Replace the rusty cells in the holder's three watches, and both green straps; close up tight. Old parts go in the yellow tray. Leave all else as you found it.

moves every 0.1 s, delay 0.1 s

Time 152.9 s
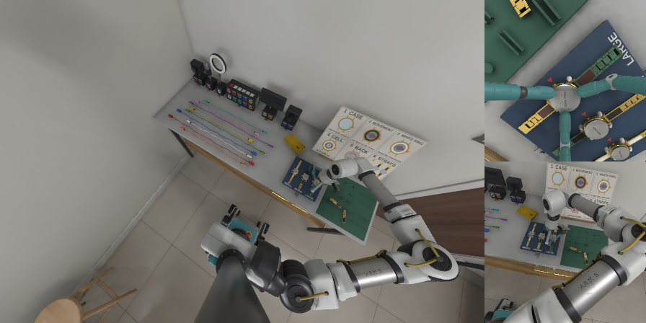C568 R606734305500600500400500501033t500479666i521512667m479512667e632634223

R499499499500429500500
R499499500500427500500e501503498
R499499500500427500500
R499500500500427500500
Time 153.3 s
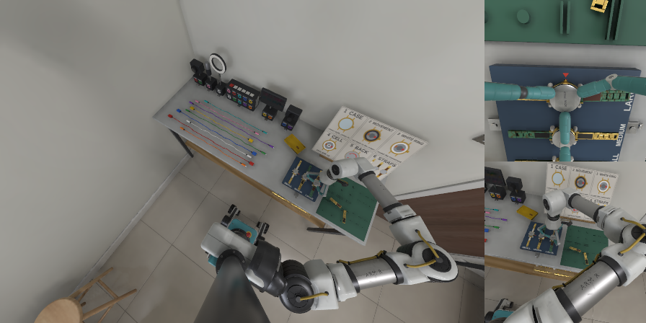C568 R607734304500600500432500426033t500479666i521512667m479512667e632635223

R499500500500427500500
R499500500500427500500e501504498
R499500500500427500500
R499500500500427500500
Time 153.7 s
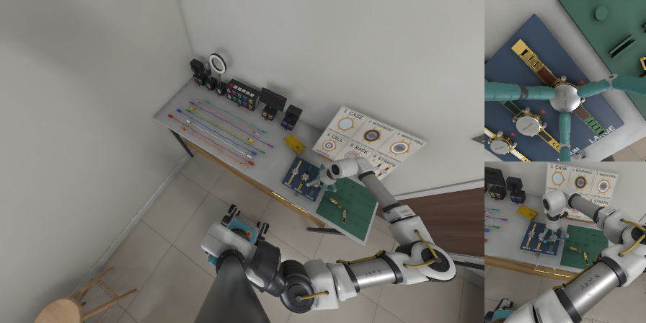C568 R607734305500600500510500400033t500479666i521512667m479512667e632636223

R499500500500427500500e501504498
R499500500500426500500
R499500500500426500500
R499500500500427500500e501504498
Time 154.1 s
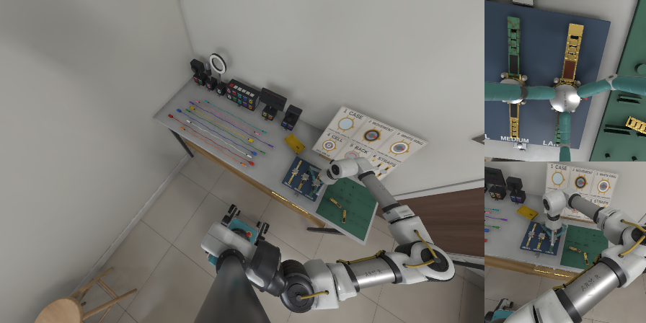C568 R607734305500600500575500433033t500479666i521512667m479512667e633638223

R499500500500427500500
R498500500500427500500
R498500499500427500500e501504498
R499500499500427500500
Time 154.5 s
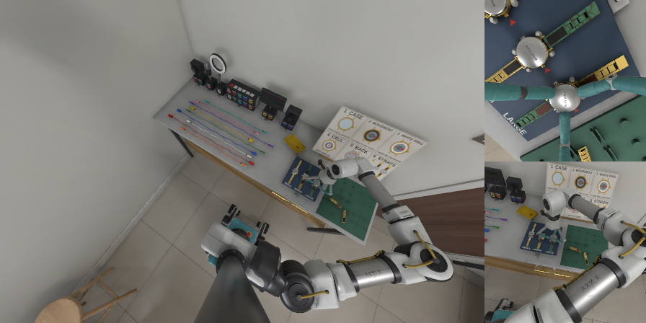C568 R607734305500600500599500511033t500479666i521512667m479512667e633639223

R499500499500430500500
R499500499500450500500
R499500499500473500500
hold
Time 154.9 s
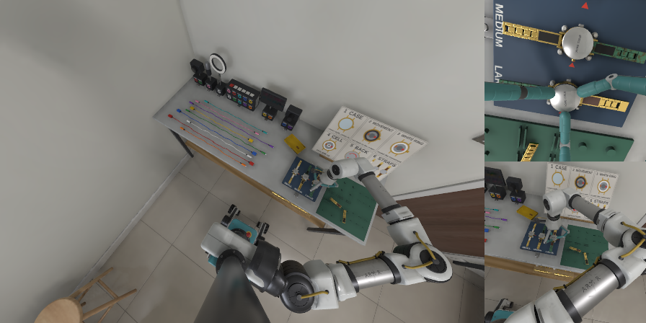C568 R607733304500600500573500568033t500479666i521512667m479512667e633639222

hold
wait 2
R498499500
R498497500
R498496500
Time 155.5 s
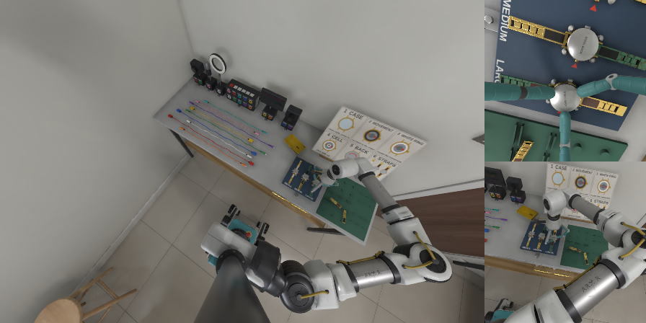C568 R607733304500600500572501570033t500479666i521512667m479512667e633639222

R499494500
R499492499e499495500
R499490499
hold
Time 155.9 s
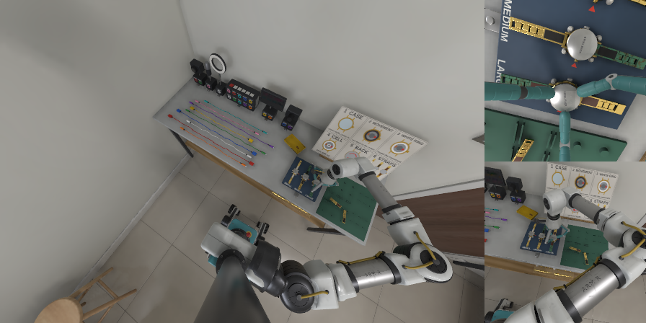C568 R607732305500600500572500569033t500479666i521512667m479511667e633638222

hold
R499498500
hold
Rt500502499
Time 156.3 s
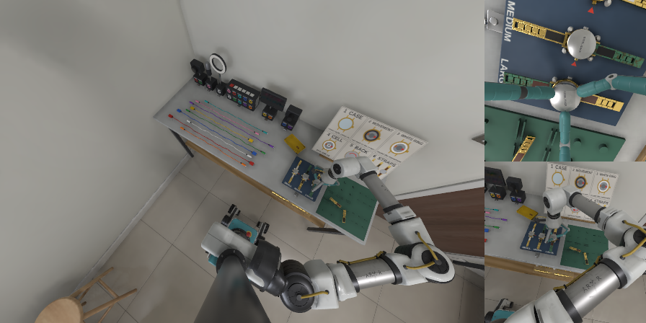C568 R607731305499600500572501569033t500479666i521512667m479511667e633638222

hold
R495499498500497499500
R490499496500494499500
R482499492500491499500
R474498488500489500500
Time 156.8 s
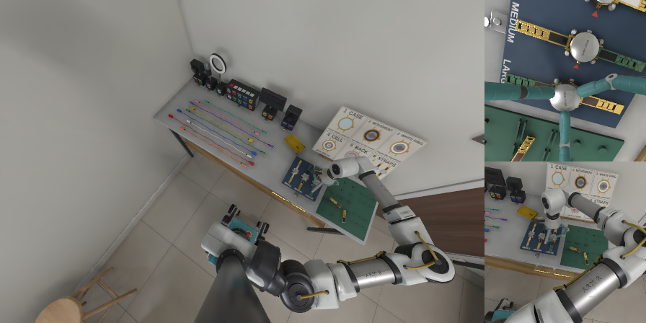C568 R604731304500600500568500573033t500479666i521512667m479511667e633638222

R469500485500488500500
R467501484500488500500
R471505486500489500500
R478508490500490500500
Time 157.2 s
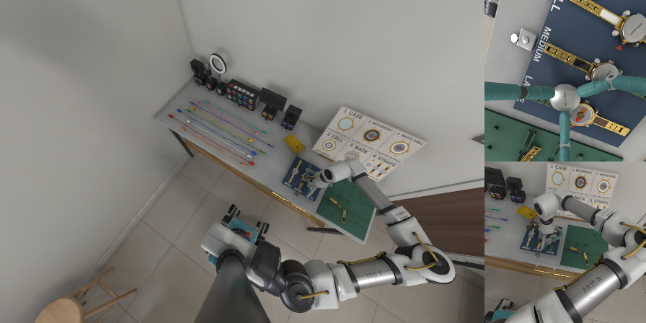C568 R595732299501600500558500582033t500479666i521512667m479511667e633638222

R486510494500492501500
R493509497
R497507499
R499504499500499500500
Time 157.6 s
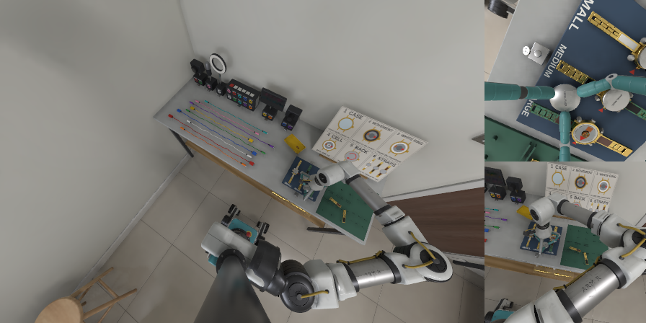C568 R591735298500600500552500585033t500479666i521512667m479511667e633639222

R499502500t500501499i498499499m502499499
Rt500501500i499500500m501500500
Rt500499500i501501500m499501500
Rt500498500i502501500m498501500
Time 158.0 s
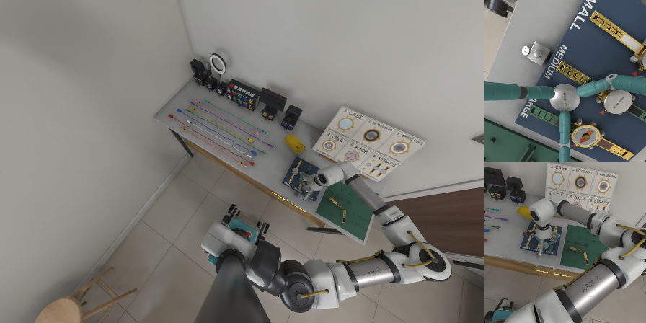C568 R591736298500600500552500586034t500478666i521512667m479511667e633640223

Rt500497500i503502500m497502500
Rt500496500i503502500
Rt500496501i504502501m496502501
Rt500498500i504502501m496502501
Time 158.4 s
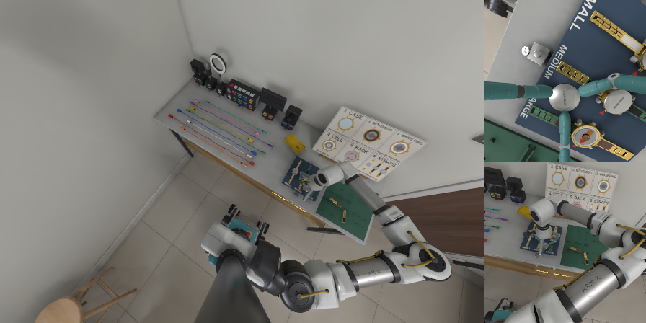C568 R591736298500600500552500586041t500473667i524513666m477513667e633640223

Rm496502501
hold
Ri503501501
Rm498502502
hold
Ri502501502
R499499500t500501502i500500502m501500502
R501494501500501500500t500507501i494497501m506497501
R504488502500503500500t500511501i490495501m510494500
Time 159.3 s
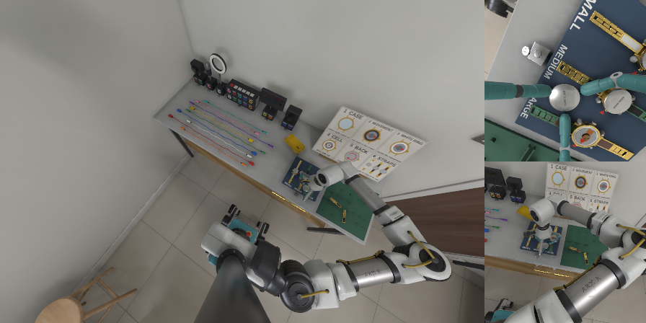C568 R592736298500600500552500586042t500474667i525514667m476514668e633640223

R513484506500504500500t500506500i489494500m511494499
R522483510500505499500t500505500i496498500m505497500e500493496
R529487514500505499500t500501500m501500500
R531491516500505500500t500506497i496497497m504498497
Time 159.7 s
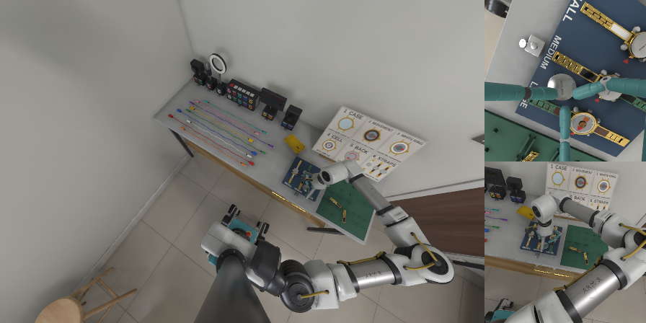C568 R597731300500600500556500583020t500484667i515509668m486508667e633638221

R528494514500505500500t500501500i498499500m501499500
R522497510500504500500t500502499i497498499m503498499
R512498506t500506497i493496497m507496497
R505498503t500499501i500500501m499501501
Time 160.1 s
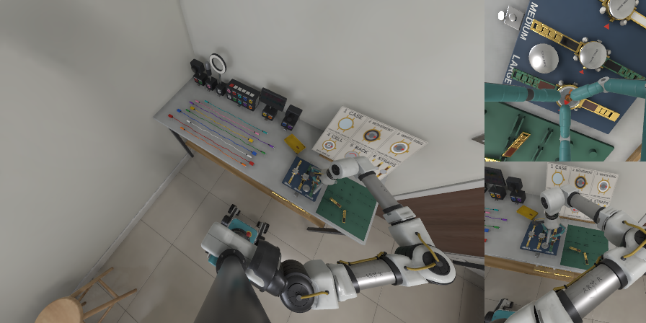C568 R606730304500600500560500580014t500487666i512507666m489506666e633638222

Rm497502502
hold
hold
hold
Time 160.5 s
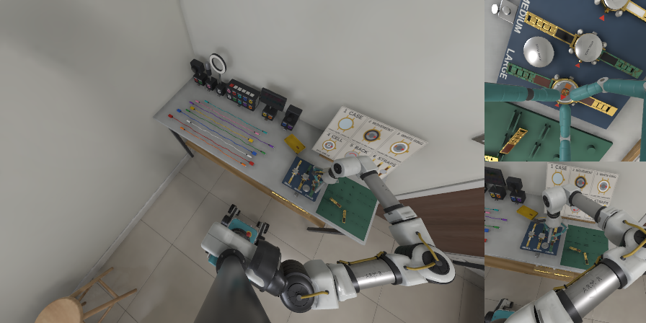C568 R607730305500600500560500580016t500486668i513507668m488507667e633638222

R499501500
R499504500
R499508500
R499511499
R499511499
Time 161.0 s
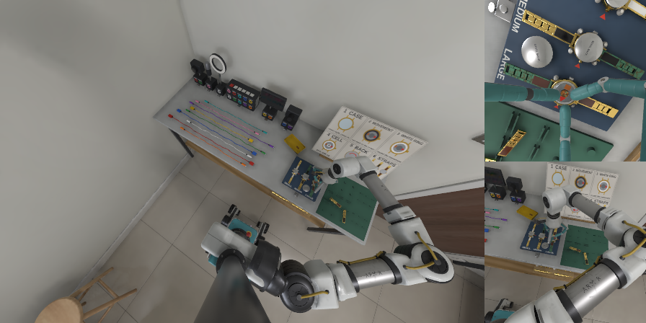C568 R607732305500600500560500580016t500486668i513507668m488507667e633639222

R499509499
R499505500
R499502500
R499501500
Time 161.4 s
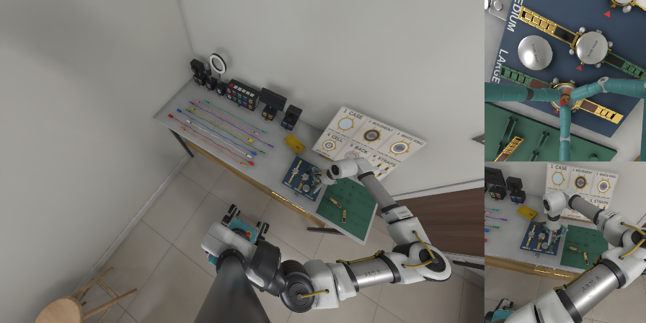C568 R607734305500600500560500580016t500486667i513507668m488507667e633640223

Rt500504500i496498500m504498500
Rt500504501
Rt500504501i496498500m504497500
Rt500502499i497498498m503498498
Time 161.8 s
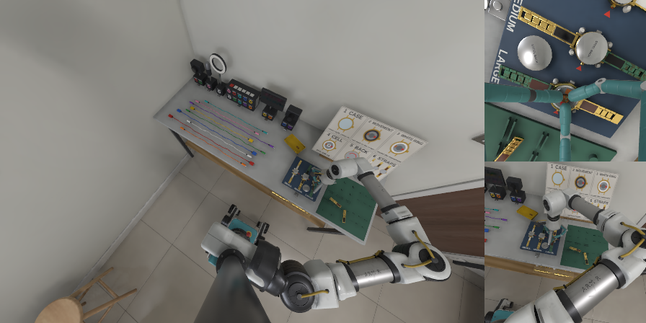C568 R607735305500600500560500580007t500491667i509505667m491505667e633640223

Rt500507496i490494494m509494494
Rt500506497i492495495m508495495
R499499499i491495495m509495495
R499497499t500506497
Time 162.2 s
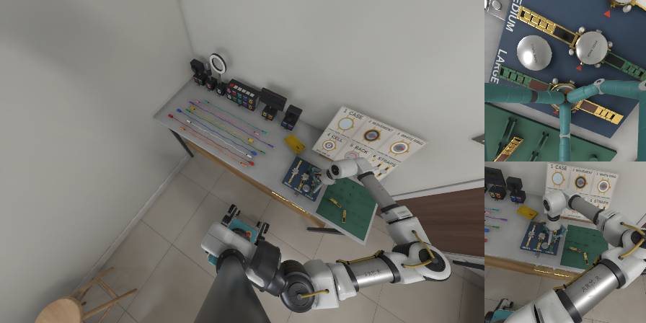C568 R607735305500600500560500580005t500492666i508505667m492505667e633640223

R499494499t500507496i490494494m510494494
R499490500i489494494m511494494
R499487500t500508495i489493493m512493493
R498484500
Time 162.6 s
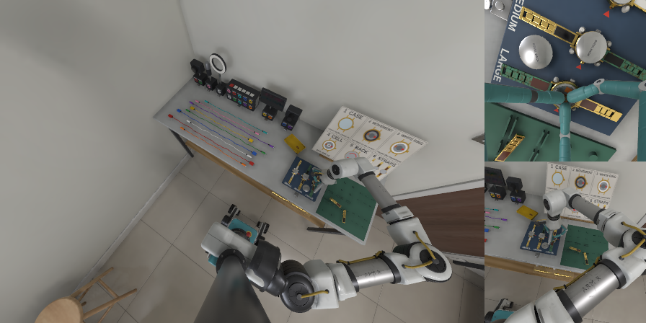C568 R607732305500600500560500580005t500492666i508505667m492504667e633639222

R498486499
hold
hold
R499498500
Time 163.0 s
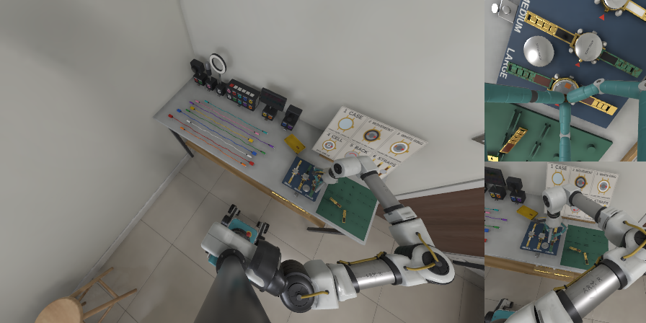C568 R607729305500600500560500580005t500492666i508505667m492504667e633638221

hold
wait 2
R496499506
R494499514500501500500e497498515
R490499526t500508496m511494494e494497527
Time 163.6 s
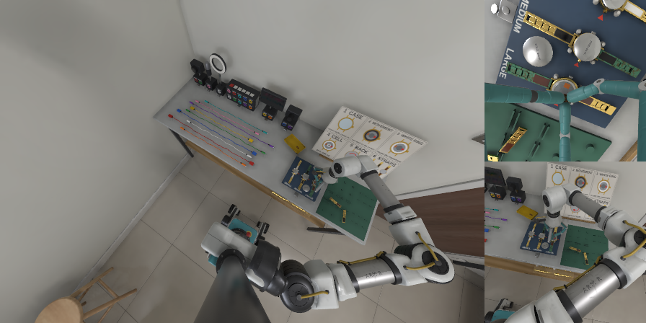C568 R606729307500600500561500580005t500492666i508505667m492504667e632638223

R488499535
R484498545
R480498554
R477499563t500507496i489494494
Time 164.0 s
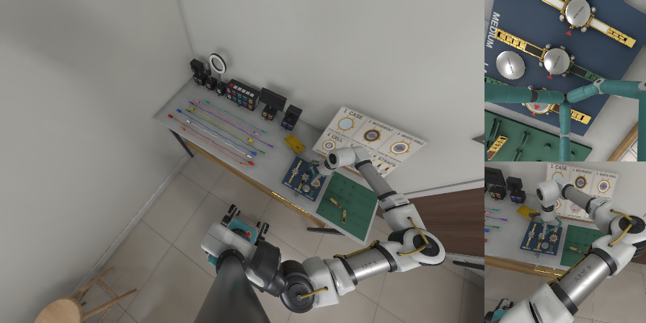C568 R602729320500600500561500579005t500492666i508505667m492504667e628637237

R475499570m510494494
R474499574i490494494
R474499574e458508567
R475499569
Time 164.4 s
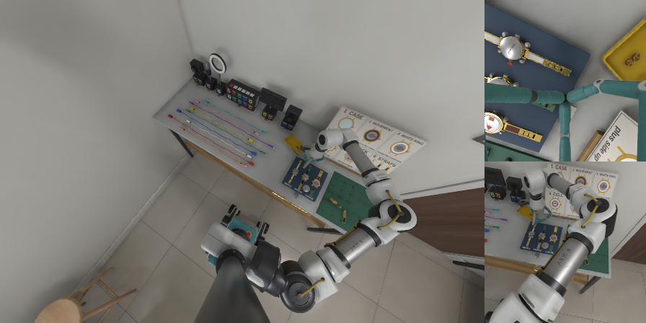C568 R593729347500600499561501579005t500492666i508505667m492504667e617639260

R478500563501501499500
R481503553
R484507544
R489510531
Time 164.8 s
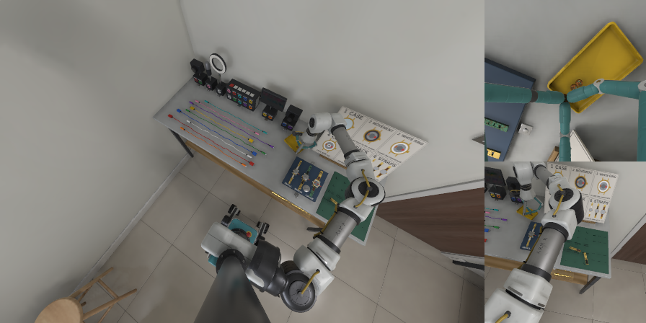C569 R587731364500600499562501579005t500492666i508505667m492504667e603643276

R492511519
R496508509
R498504503
hold
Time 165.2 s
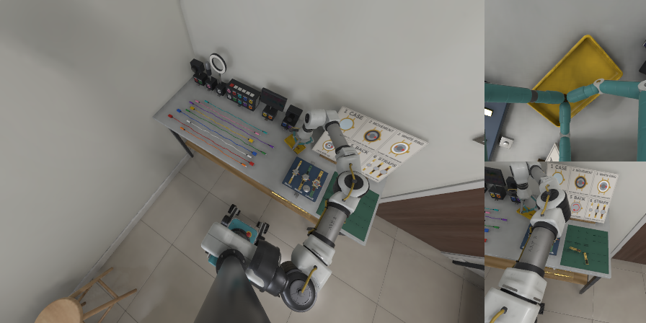C569 R586734368500600500562500579005t500492666i508505667m492504667e598646280

hold
hold
R499505499
R499510499
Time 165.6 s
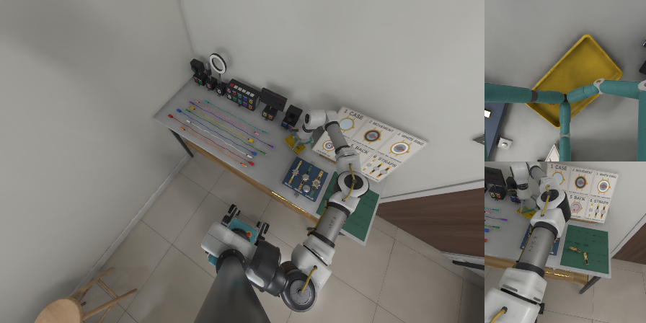C569 R586735368500600500562500579005t500492666i508505667m492504667e598646280

R498512498
R498509499
R498505499
R499503499t500505498i493496496m508496496
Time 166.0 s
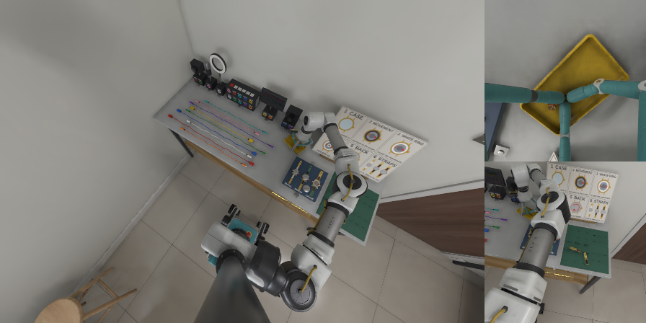C569 R586738368500600500562500579005t500492666i508505667m492504667e598648280

Rt500502499i497499499m503499499
Rt500499500i501500500m499500500
Ri501501500m499501500
Rt500498500i502501500m498501500
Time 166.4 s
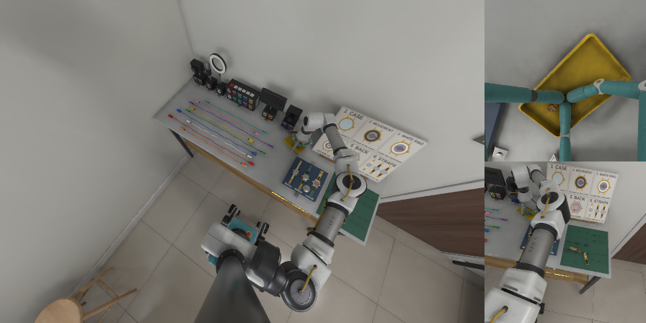C569 R586739368500600500562500579007t500491666i509505667m491505667e598648280

Rt500496500i504502500m496502500
Rt500496501
Rt500497501
Rm499501500
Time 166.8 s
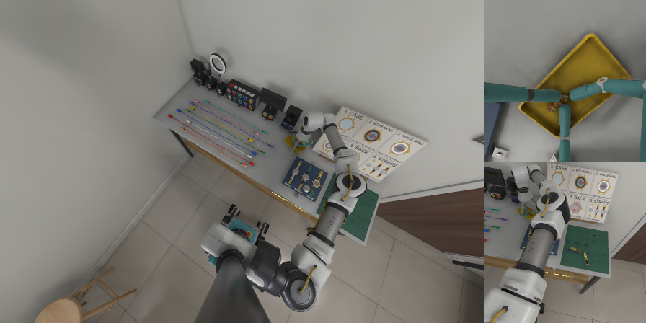C569 R586739368500600500562500579015t500486667i512507667m488507667e598648280

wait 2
R498492498500514500500
R498486494500530500500
R497482484500545500500
R496482473500553500500
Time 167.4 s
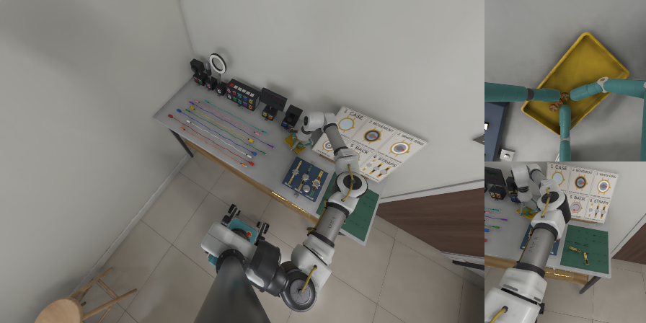C569 R586736367500600500576500565015t500486667i512507667m487507667e600646279

R494485460500556500500e529479472
R493489451500558500500e532478466
R492493444500558500500e532479463
R492497442500558500500e530483462
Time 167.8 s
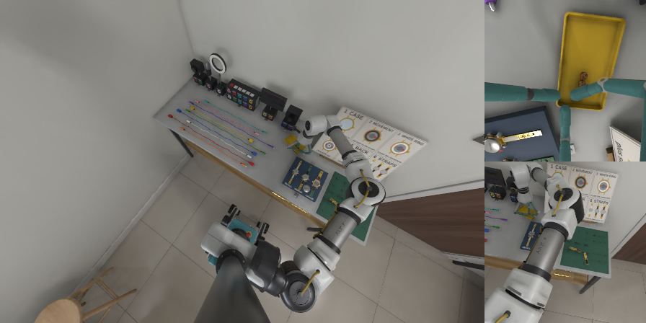C569 R585732354501600500600499507015t500486667i512507667m487507667e610638268

R492498441500558501500e528485461
R492499441500559501500e525486462
R492499441499559501500
R491499441499559501500
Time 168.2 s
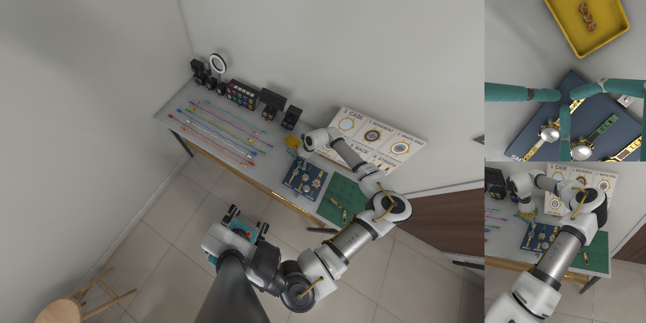C568 R582731335500600501583500443015t500486667i512507667m487507667e619632255

R491499441499559500500
R491499441499559500500e517490462
R491499441500558500500e514489463
R492499441500558500500
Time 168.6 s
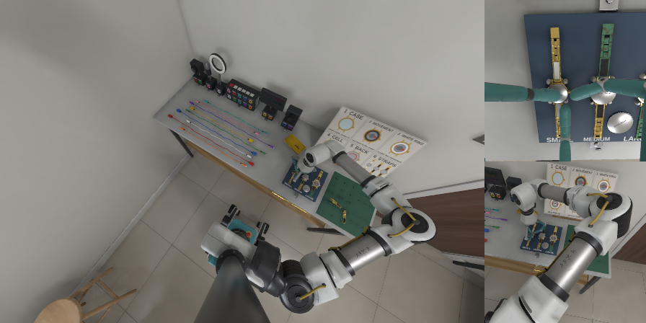C568 R580731315500600501529500404015t500486667i512507667m487507667e625628242

R492499442500558500500
R492499444499559501500
R492500449499559501500e513506461
R493502456499559501500e511513467
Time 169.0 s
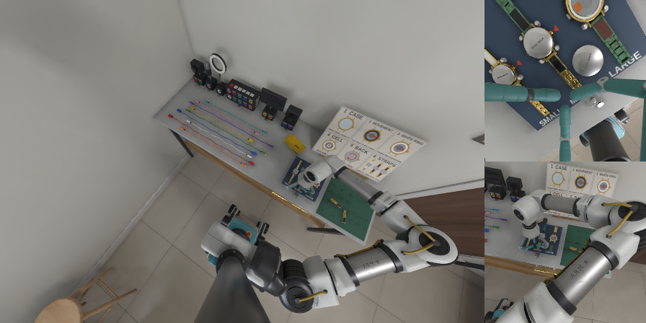C568 R578732296500600501463501407015t500486667i512507667m487507667e629627229

R495505467499558500500e508511476
R496508478499555500500e506509484
R497506488499540500500e503506492
Re501503497
